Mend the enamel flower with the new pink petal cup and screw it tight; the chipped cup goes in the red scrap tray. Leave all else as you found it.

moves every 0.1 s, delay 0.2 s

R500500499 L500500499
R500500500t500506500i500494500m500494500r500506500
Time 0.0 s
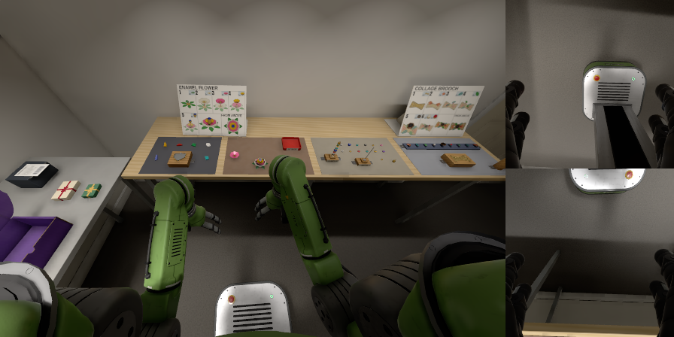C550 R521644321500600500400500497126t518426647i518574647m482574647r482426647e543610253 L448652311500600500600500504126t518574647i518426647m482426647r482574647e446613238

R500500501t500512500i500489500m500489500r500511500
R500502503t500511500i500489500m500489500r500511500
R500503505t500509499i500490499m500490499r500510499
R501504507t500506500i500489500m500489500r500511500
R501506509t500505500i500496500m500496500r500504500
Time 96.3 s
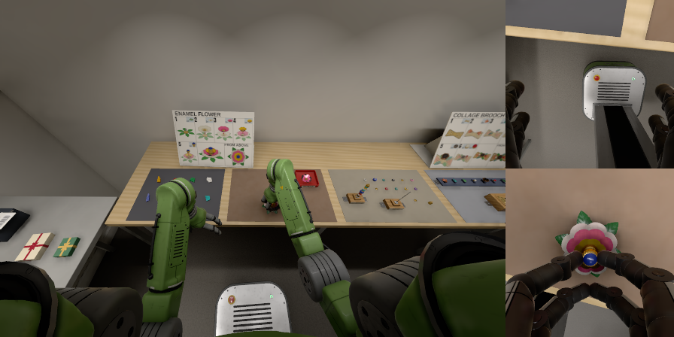C550 R522670341500600499596500527012t518487646i518515646m482506644r482493644e540619267 L448655311500600500600500504126t518574647i518426647m482426647r482574647e446616238

R497502499500517500500
R497501500500515500500
R499500499500509500500
R500500498
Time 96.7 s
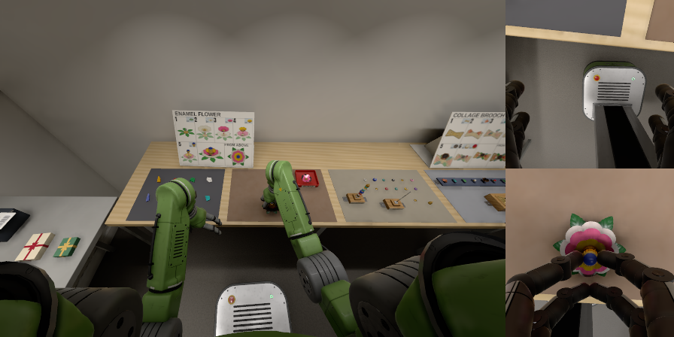C550 R521671341500600500600500501012t518487646i518515646m482506644r482493644e540621268 L448655311500600500600500504126t518574647i518426647m482426647r482574647e446616238

hold
hold
R501501499t500511496i500485494m500492497r500508497
R501502499500502500500
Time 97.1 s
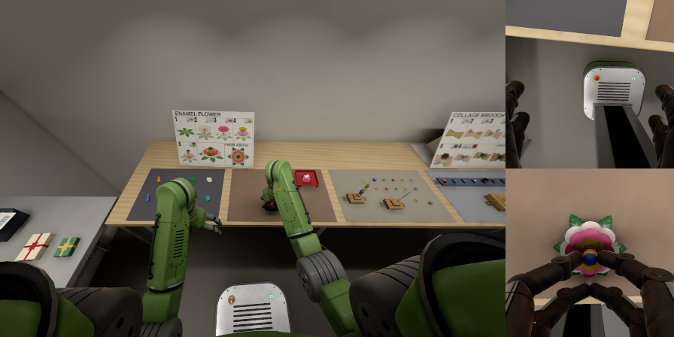C550 R521671341500600500600500496012t518487646i518515646m482506644r482493644e540621267 L448655311500600500600500504126t518574647i518426647m482426647r482574647e446616238

R499502499500511500500m500492496
R497502500500523500500r500508496
R495502501500539500500
R494502502499551500500
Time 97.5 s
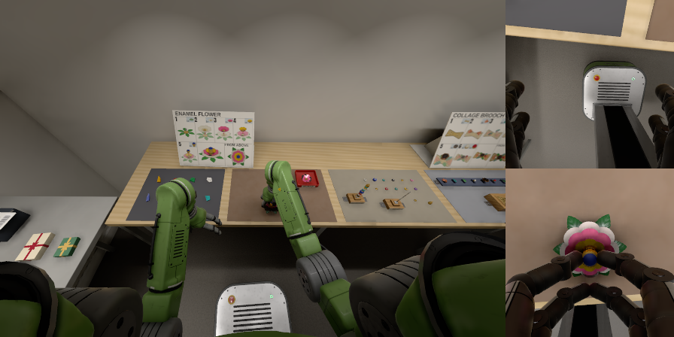C550 R520671342500600501598500479011t518487647i518514646m482505644r482494644e540622268 L448655311500600500600500504126t518574647i518426647m482426647r482574647e446616238

R494502504499557500500
R494502506500559500500
R496502507500559500500
R498502507500559501500
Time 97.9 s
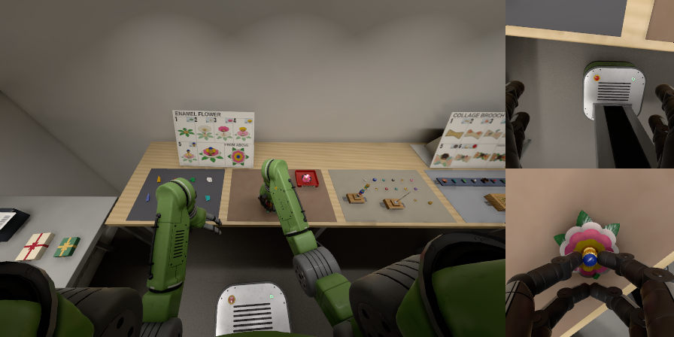C550 R518671343500600500562500422011t518487647i518514646m482505644r482494644e539624270 L448655311500600500600500504126t518574647i518426647m482426647r482574647e446616238

R500502508500559500500
R501502508500559500500
R503502507500559500500
R505502507500559501500
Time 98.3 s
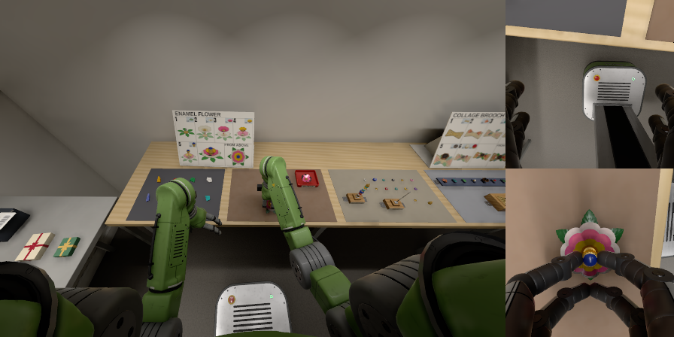C550 R517671347501600500480500402011t518487647i518515646m482505644r482494644e537627274 L448655311500600500600500504126t518574647i518426647m482426647r482574647e446616238

R507502506500559501500
R508502504500559500500
R509502502500558500500
R509502501500559500500
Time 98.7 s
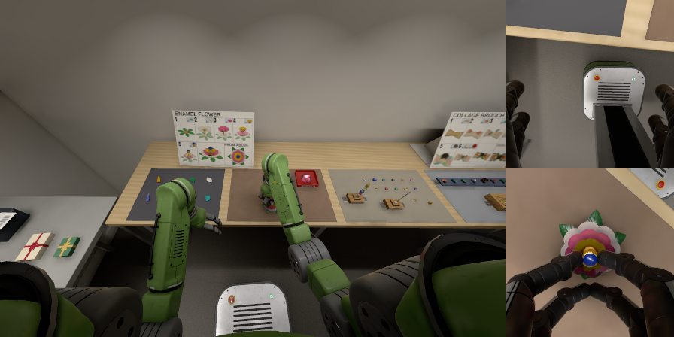C550 R519672350500600500413500451011t518487647i518515646m482505644r482494644e537629278 L448655311500600500600500504126t518574647i518426647m482426647r482574647e446616238

R509502499500559500500
R509502496500559500500
R509502495500559500500
R508502493500559500500
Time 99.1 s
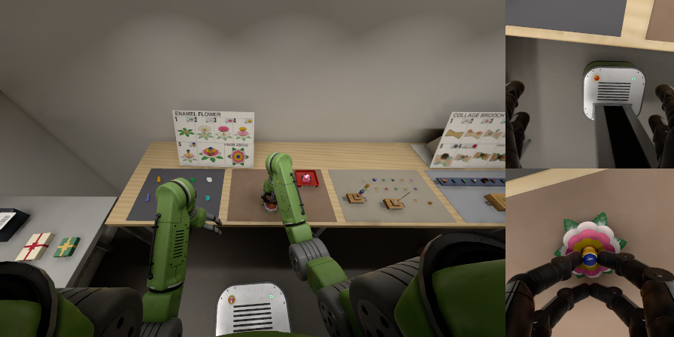C550 R523672350500600500406500534011t518487647i518514646m482505644r482494644e538632279 L448655311500600500600500504126t518574647i518426647m482426647r482574647e446616238

R506502492500559499500
R504502491500559499500e502503492
R503502490500559499500
R501502490500556500500
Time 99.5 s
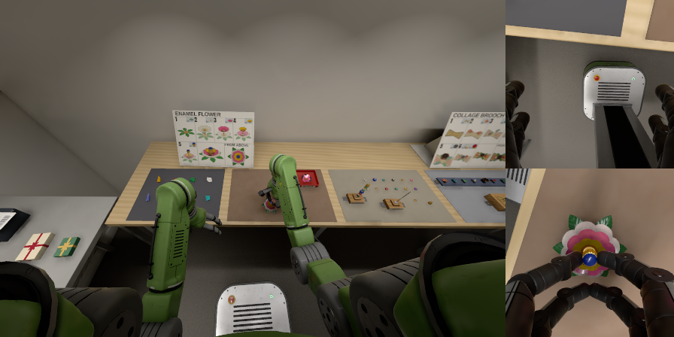C550 R525672347500600500466500594011t518487647i518514646m482505644r482494644e539635277 L448655311500600500600500504126t518574647i518426647m482426647r482574647e446616238

R500502492500546500500
R500501495500533499500
R500499497500517499500
R501496498500506499500t500509496i500489496m500494497r500506497
